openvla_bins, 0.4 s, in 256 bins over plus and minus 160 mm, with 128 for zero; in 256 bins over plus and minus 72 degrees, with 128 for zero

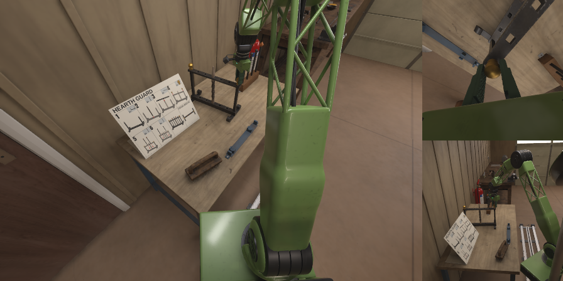R 153 -325 900, 0 62 78, -31 -75 59, 28. Base. Camera 1488, 0 -62 -78

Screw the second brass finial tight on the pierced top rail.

128 128 128 128 166 176 0 128 128 128
